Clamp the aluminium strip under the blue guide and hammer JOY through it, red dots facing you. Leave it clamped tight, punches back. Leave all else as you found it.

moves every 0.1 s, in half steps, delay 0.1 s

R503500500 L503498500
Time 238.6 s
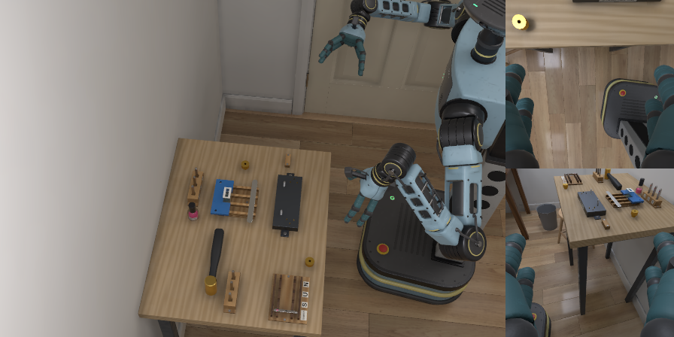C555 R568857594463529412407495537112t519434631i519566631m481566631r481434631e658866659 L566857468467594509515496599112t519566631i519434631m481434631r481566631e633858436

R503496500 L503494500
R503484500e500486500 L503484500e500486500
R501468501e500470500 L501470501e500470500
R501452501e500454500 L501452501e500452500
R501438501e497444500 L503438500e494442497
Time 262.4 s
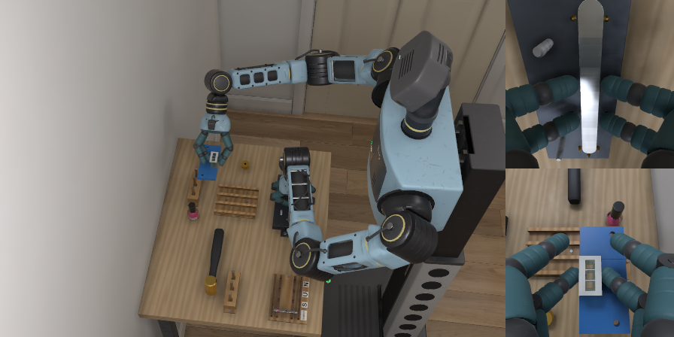C555 R470863505492574433401500511036t519474631i519526631m481517630r481484630e549828561 L526896491500600500599500488017t519517609i519483609m481483609r481517609e534839414

R590514473 L507446481513510494500t500499500i500501500m500501500r500499500
R615520465 L516438454524516487500
R630522458500500500500 L528436426535524482500
R635526455 L537438401542528478500
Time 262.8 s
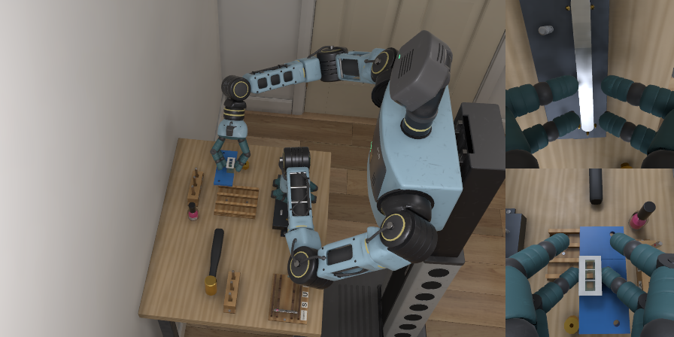C555 R489866500491574433401499512036t519474631i519526631m481517630r481484630e561830568 L529885484508599515597496478016t519516609i519484609m481484609r481516609e533839403

R637526454 L542440387546532479500
R637530456 L544446380549532481500
R636532459 L546452380551532482500e563458319
R628534461 L546462386551530482500
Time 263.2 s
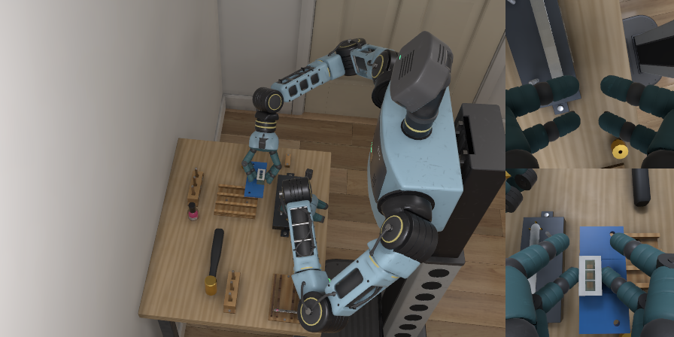C555 R508871493491574434401499512036t519474631i519526631m481517630r481484630e575828575 L536877467521591536592494461015t519516609i519484609m481484609r481516609e540837374

R617534464 L541470398548528485500
R588532474 L529482424541522489500
R560528484 L516492454529514492500
R531518492 L506500478517508495500
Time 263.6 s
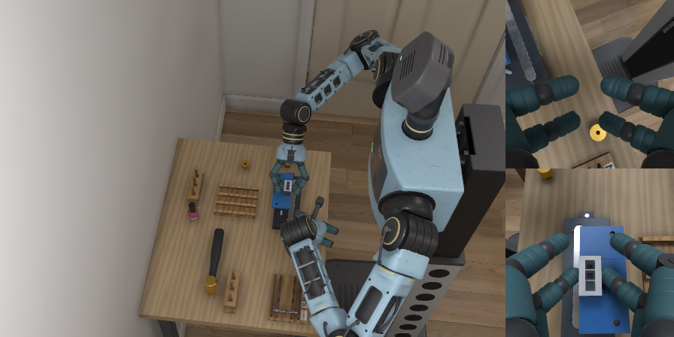C555 R524876488491574433401499512036t519474631i519526631m481517630r481484630e584826578 L541873454532579553586500448015t519516609i519484609m481484609r481516609e551828354

hold
hold
hold
R504498499
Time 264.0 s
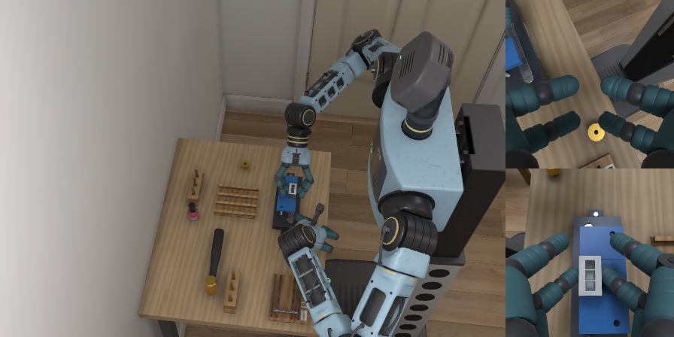C555 R526878488492574433401500512036t519474631i519526631m481517630r481484630e584826578 L541873453534576555585500447015t519516609i519484609m481484609r481516609e552827352

hold
Lt500502503i500498503m500498503r500502503
Lt500512513i500488513m500488513r500512513
Lt500528520i500470521m500470521r500530521
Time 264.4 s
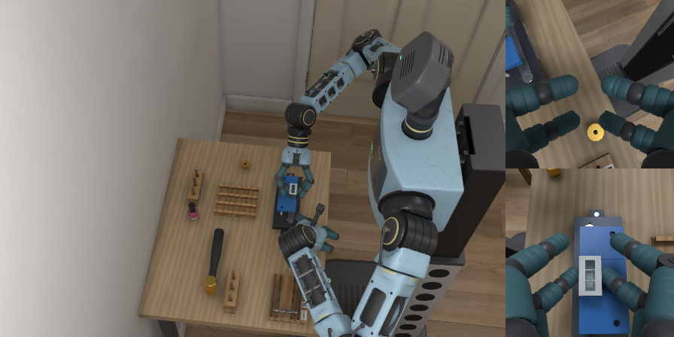C555 R526878488492574433401500512036t519474631i519526631m481517630r481484630e585826578 L541873453534576555585500447023t519520615i519481614m481481614r481519613e552827352

Lt500539517i500458518m500458518r500542518
Lt500536508i500463510m500463510r500537510
Li500479502m500479502r500521502
Lt500510499i500489499m500489499r500511499
